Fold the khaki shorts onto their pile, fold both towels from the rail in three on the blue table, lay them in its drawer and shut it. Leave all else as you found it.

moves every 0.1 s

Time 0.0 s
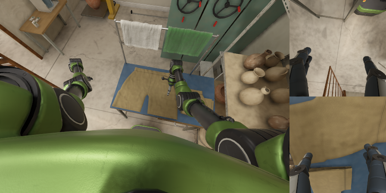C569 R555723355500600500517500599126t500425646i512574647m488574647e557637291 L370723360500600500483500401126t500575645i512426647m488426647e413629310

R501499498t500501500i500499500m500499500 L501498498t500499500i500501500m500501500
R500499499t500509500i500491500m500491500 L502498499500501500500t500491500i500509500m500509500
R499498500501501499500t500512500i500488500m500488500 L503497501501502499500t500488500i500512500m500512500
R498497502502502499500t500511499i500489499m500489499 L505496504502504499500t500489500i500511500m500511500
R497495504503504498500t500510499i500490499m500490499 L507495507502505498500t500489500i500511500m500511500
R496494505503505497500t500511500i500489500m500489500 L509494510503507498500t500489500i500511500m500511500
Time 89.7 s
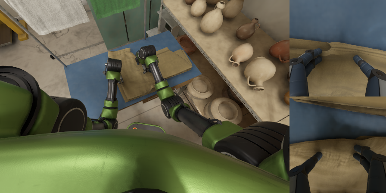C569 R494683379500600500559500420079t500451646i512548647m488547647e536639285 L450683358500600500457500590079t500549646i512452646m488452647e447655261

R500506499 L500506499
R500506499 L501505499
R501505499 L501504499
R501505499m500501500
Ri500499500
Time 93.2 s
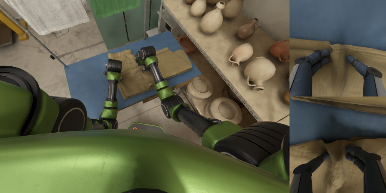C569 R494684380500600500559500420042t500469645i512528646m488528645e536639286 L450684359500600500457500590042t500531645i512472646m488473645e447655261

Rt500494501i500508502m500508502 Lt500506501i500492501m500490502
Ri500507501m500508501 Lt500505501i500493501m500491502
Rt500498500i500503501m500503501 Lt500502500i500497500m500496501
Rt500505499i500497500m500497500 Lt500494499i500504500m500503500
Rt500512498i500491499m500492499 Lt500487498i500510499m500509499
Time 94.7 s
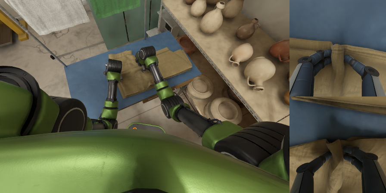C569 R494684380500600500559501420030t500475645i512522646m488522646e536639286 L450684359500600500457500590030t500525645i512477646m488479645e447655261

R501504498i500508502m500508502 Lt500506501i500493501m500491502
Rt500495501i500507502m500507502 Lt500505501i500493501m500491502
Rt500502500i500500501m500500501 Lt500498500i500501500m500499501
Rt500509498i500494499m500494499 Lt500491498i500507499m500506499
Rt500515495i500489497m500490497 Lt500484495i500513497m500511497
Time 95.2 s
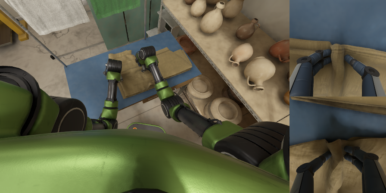C569 R494684380500600500559500420027t500478645i512522646m488522645e536639286 L450684359500600500457500590028t500523645i512477646m488478645e447655261

Rt500515495i500488497m500489497 Lt500482493i500515496m500514496
Rt500514495i500488497m500489497 L500503499t500484494i500514496m500514497
Ri500492499m500492499 Lt500491497i500508498m500509498
Rt500509497i500492498m500491498 Lt500493499i500507499m500508499
Rt500507498m500493499 Lt500494499i500505499m500507499
Rt500511496i500490497m500489497 Lt500489496i500509497m500511497
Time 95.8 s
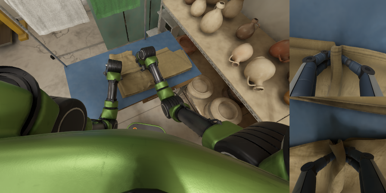C569 R494685379500600500559500420005t500489641i512512644m488512644e536639285 L450685358500600500457500590006t500511642i512489644m488488644e447655261

Rt500512496i500490497 Li500509497
Rt500515494i500488496m500487496 Lt500485493i500512496m500514495
Rt500516493i500487495m500487495 Lt500484493i500512496m500514495
Rt500516492m500486495 Li500513495m500515494
R501504499i500486495
Rt500516492 Lt500484492
L500503499
hold
Rt500517492m500486494
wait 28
R501503499 L500502499
R501500499e500497500 L500499499e500496500
R501494499e500491500 L500493499e500491500
R501486499e500483500 L500485499e500483500
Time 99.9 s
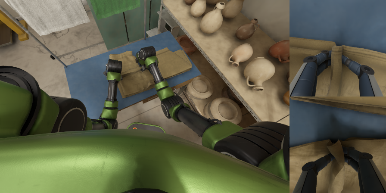C569 R494685379500600500559500420004t500490642i512511644m488511644e536640285 L450685358500600500457500590004t500511642i512490644m488488644e447655260

R501477498i500486494m500485494e500476500 L500476499e500476501
R500468498e500471501 L500468499m500515494e500472502
R500464498e500469501 L500464498e500470503
R500465499i500485494e500469502 L500466499t500483492e500470502
R501468499e500469502 L500468499i500513495e500470502
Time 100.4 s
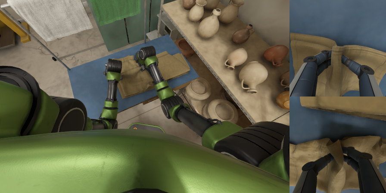C569 R494684379500600500559500420004t500490642i512511644m488511644e536640285 L450684358500600500457500590004t500511642i512490644m488489645e447656260

R501468500e500469502 L501468499e500470502
R501470499t500518491e500470501 L501470499e500470501
R501470499e500470501 L501470499m500516493e500471501
R501471499e500470501 L500470499e500471501
R501471499e500470501 L500470499e500471501
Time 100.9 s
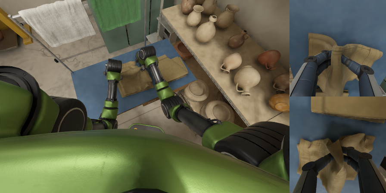C569 R494684379500600500559500420004t500490642i512511645m488511644e536640285 L450684358500600500457500590004t500511642i512490644m488489645e447656260

R501470499e500470501 L500469499i500514494e500471502
R501470499e500470501 L501471499e500471501
R501470499e500470501 L501470499e500471501
R501470499e500470501 L501470499e500471501
R501470499e500470501 L501470498e500471501
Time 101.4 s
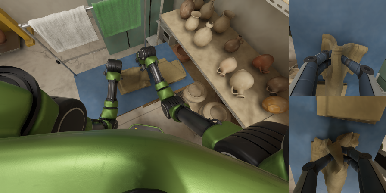C569 R494684379500600500559500420004t500490642i512511645m488511644e536640285 L450684358500600500457500590004t500511642i512490644m488489645e447656260

R501474499e500470501 L500474498e500471500
R500480499e500474501 L500480498e500474499
R500488498e500482501 L500488499e500482500
hold
R501497498
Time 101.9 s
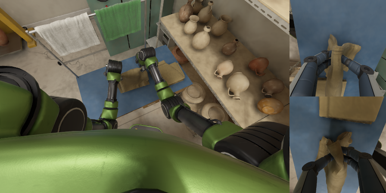C569 R494686379500600500559500420004t500490642i512511645m488511644e536640285 L450686358500600500457500590004t500511642i512490644m488489645e447655260

hold
hold
R501498499
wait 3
R501496499 L501496499
R501493500501500501500 L501493499501500501500
R501487500502500501500 L501488500503500501500
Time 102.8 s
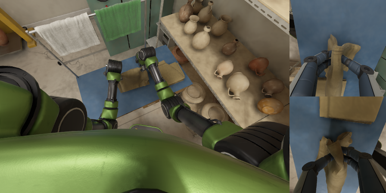C569 R494685379500600500559501420004t500490642i512511645m488511644e536639284 L450685358500600500457499590004t500511642i512490644m488489645e447655260

R501483500504500502500 L501484500504500502500
R501478501505500502500 L501479501505500502500
R502475502506500503500 L501475502505500503500
R502471504507500503500 L502471504506500503500
R504468506508500504500 L503468506508500504500
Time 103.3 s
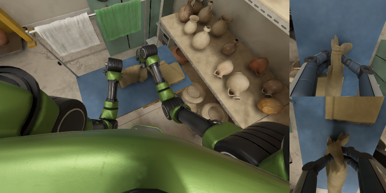C569 R494676380496600508559508420004t500490642i512511645m488511644e537640283 L450676359496600507457492590004t500511642i512490644m488489645e447655260

R505467508509500504500 L505467508509500504500
R506467510509500505500 L506468509509500504500
R508470512509501505500 L508471511509500504500
R510473514508501504500 L510474514508500504500
R515477518507502504500 L515477518508500504500
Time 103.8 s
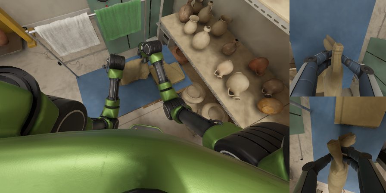C569 R497665385491598519558521421004t500490643i512511645m488511644e539641283 L453665364491598519458479588004t500511642i512490644m488489645e448655263

R520479522506502504500 L520479522507500503500
R527481527506502504500 L526480527506500503500
R532482531506503503500 L530482530506500503500
R536484533506503503500 L535483533506500503500
R539485534505503503500 L537485534506500503500
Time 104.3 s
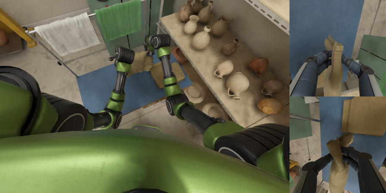C569 R507658397487596527554529421004t500490643i512510645m488510644e542639287 L463658376487596527459470586004t500511642i512490644m488489645e452653273

R540488534505503504500 L539488534506500502500
R540491532505502504500 L539491533506500502500
R539494531505502503500 L539494532505500502500
R539496530505502503500 L538496531504500502500
R539497529504503502500 L538498530504500502500
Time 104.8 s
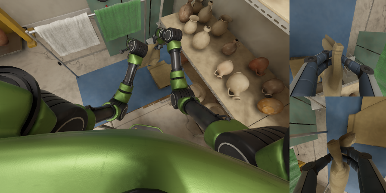C569 R522656410484593533550536422004t500489643i512510645m488510644e548635294 L478656389484593532460464584004t500511642i512490644m488489645e460649285

R539499528503503502500 L538499529504500501500
R540499528503503502500 L539500529504500501500
R540500528503503503500 L539500529504500501500
R541500528503503503500 L541500529503500501500
R542501528503503503500 L541501528503500501500
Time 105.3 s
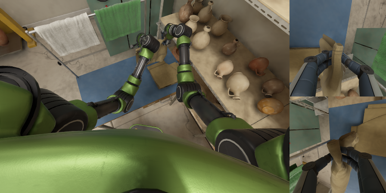C569 R536656420482592536546540421004t500489643i512510645m488510644e555629301 L492656400482592536461460583004t500511642i512491644m488489645e469643294

R541501527 L540501527503500501500
R539501525503502502500 L538502526503500501500
R536501522503502502500 L535502523503500501500
R532501519 L531502520503500501500
R527501515502502501500 L527502516
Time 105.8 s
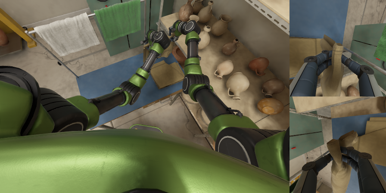C569 R551657430481590539543544421004t500489643i512510644m488510644e561622307 L506657410481590539461456581004t500511642i512491644m488489645e478635303

R522501512 L522502513
R517501509501502501500 L516501510502501500500
R512500506501501501500 L512500507
R507500503
L503499501
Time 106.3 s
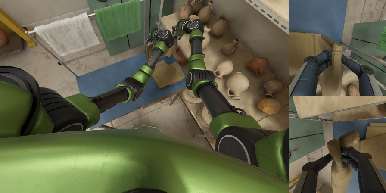C569 R558658434480589541541545421004t500489643i512510644m488510644e565617311 L513658414481589541462455581004t500511642i512491644m488489645e482631306

R501498499
hold
hold
hold
hold
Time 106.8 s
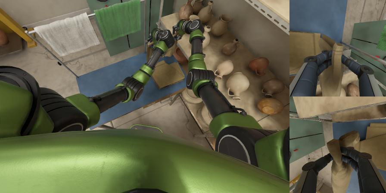C569 R559658434480589541541545421004t500489643i512510644m488510644e565616311 L514658414481589541462455581004t500511642i512491644m488489645e482630307

R499498498
R498497498 L497499498
R497497497
hold
hold
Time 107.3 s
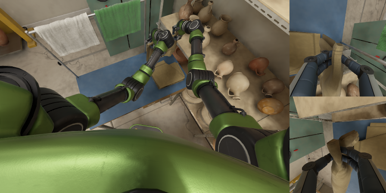C569 R558658434480589541541545421004t500489643i512510644m488510644e565617311 L513658414481589541462455581004t500511642i512491644m488489645e482631306

hold
hold
hold
hold
hold
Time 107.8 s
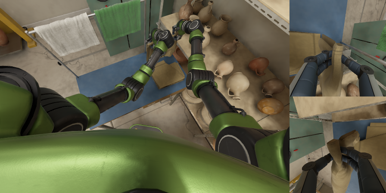C569 R558658434480589541541545421004t500489643i512510644m488510644e565617311 L513658414481589541462455581004t500511642i512491644m488489645e482631306

hold
hold
hold
hold
hold
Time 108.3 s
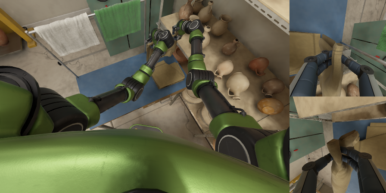C569 R558658434480589541541545421004t500489643i512510644m488510644e565617311 L513658414481589541462455581004t500511642i512491644m488489645e482631306

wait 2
R499501499 L499501499
R499504499 L499504499
R500509498 L499510499
R500513498 L499514499
R500518498 L499518498
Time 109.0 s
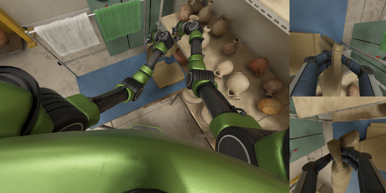C569 R558661434480589541541545421004t500489643i512510644m488510644e565616311 L513661415481589541462455581004t500511642i512491644m488489645e482631306

R500521498 L499521498
R500524498 L500525497
R500525497 L500526497
R501525495 L501525495
R502522492 L503523492
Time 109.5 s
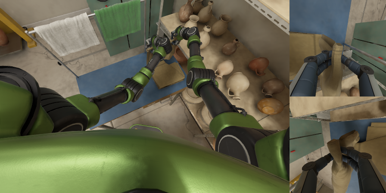C569 R558670434480589541541545421004t500489643i512510644m488510644e565615312 L514671414481589541462455581004t500511642i512491644m488489645e481632305

R507519483501500500500 L507519483501500500500
R511516474 L512517474501500501500
R515514467502500501500 L514515468502500501500
R516514465502500501500 L516514466502500501500
R515515467503500501500 L514516468502499501500
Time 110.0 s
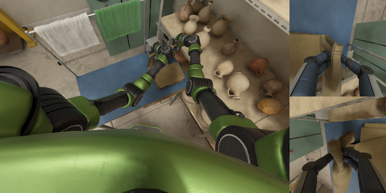C569 R563678426480588542541547422004t500489643i512510644m488510644e566626303 L518678406480588542462453580004t500511642i512491644m488489645e482635299

R513518470503500501500 L513518471503500501500
R512520473503500502500 L512521473503500501500
R511521474503500502500 L511522474503500502500
R511522475503500502500 L511522475503500502500
R510523475503500501500 L510523476503500502500
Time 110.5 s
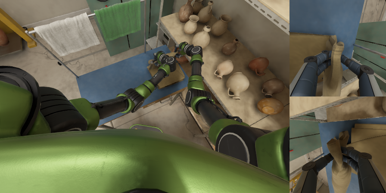C569 R567685416478587545540550423004t500489643i512510644m488510644e568635292 L523685396478587545463450578004t500511642i512491644m488489645e482639293

R511523476503500501500 L510523476503500501500
R510523477504500501500 L510524477503500501500
R510523477504500502500 L510523477503500501500
R510524477 L509524477503500501500
R510523477503500502500 L509523477504500501500
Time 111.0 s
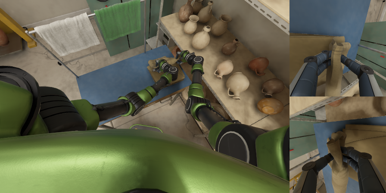C569 R572695407476584549539555426004t500489643i512510644m488510644e568640285 L527695387477584549464446576004t500511642i512491644m488489645e484640289

R510522477503500502500 L509522477504500501500
R510521477504500502500 L510521477503500502500
R510520477 L510520477503500502500
R510518476504500502500 L511519476504500502500
R511517476504500502500 L510517476504500502500
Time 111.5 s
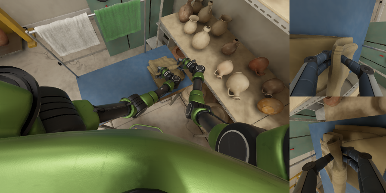C569 R576704399474581553538559428004t500489643i512510644m488510644e569644278 L531704378475581553466441573003t500511642i512491644m488489645e487640286

R511516476505501502500 L510516476505500502500
R511515476505500502500 L510515477505500502500
R510513478505500502500 L510514477505500502500
R509512479505500502500 L509512479504500502500
R508510482504500502500m500486494 L508511481504500502500
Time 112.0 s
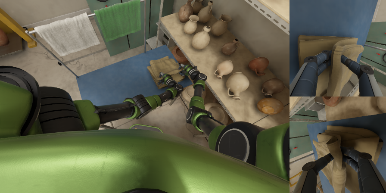C569 R580709391472577557536564432004t500489643i512510644m488510644e570647272 L535710371473577558467436569003t500511642i512491644m488489645e492637285

R507509484504500502500 L507508484
R505507486 L505507486503500501500
R504505488503500501500 L504505488
R503503491 L502503490502500501500
R502502493 L502501493
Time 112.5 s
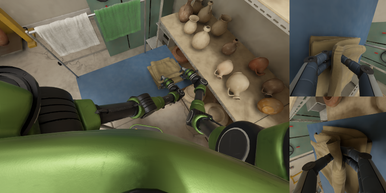C569 R582713385471573561535568435004t500489643i512510644m488510644e570648268 L538713365471574561469432567003t500511642i512491644m488489645e499633285

R501501495
L499500497
hold
hold
hold
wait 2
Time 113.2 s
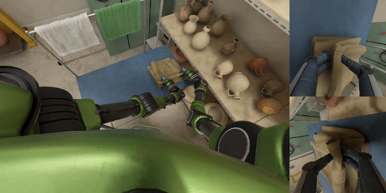C569 R583714384471573561535568435004t500489643i512510644m488510644e570648268 L538714364471573561469432566003t500511642i512491644m488489645e501631285

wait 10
R499499497 L499499497
R499500494 L499500494
R499502491 L498502491
R499503490 L498503489
R498502490 L497502489
R498502491 L498501491
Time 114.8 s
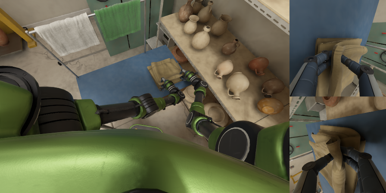C569 R583715382471573561535568435004t500489643i512510644m488510644e569649266 L538715362471573561469432566003t500511642i512491644m488489645e500632284

R499500493t500513494i500491496m500491496 L498500493t500489495i500508497m500510496
R499498495t500500499i500501500m500501500 L498498496t500501501i500498501m500499500
Rt500489502i500511502m500511502 L498496497t500511503i500488502m500490501
R499495498t500490503i500509502m500509502 L498495498t500510503i500490502m500491501
R499495499t500485503i500514502m500514502 L499495498t500515502i500486501m500486501
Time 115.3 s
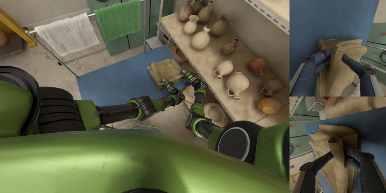C569 R583715380471573561535568435019t500482644i512517646m488518646e569650264 L538715360471573561469432566019t500519645i512482646m488482646e498635282

R499495499t500493501i500506501m500506501 L499495498t500506501i500494501m500492501
R499495499t500493500i500508500m500508500 L499495498t500507500i500492500m500492500
R499495498t500498500i500503500m500503500 L499495498i500496500m500497500
R499495498t500494500i500506500m500506500 L499495499t500506500i500494500m500495500
R499495497t500497500i500503500m500503500 L499495498m500497500
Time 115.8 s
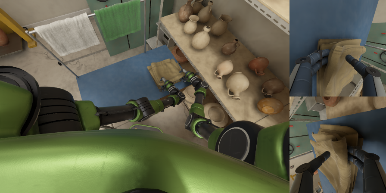C569 R583713380471573561535568435039t500472646i512527647m488528647e568650263 L538713360471573561469432566040t500529645i512472647m488471647e496636281

R500495494t500494500i500506500m500505500 L500495494t500505500i500495500m500496500
R503494489 L502494488
R506490480 L506491480
R509487473 L509487473
R509483472 L509484472
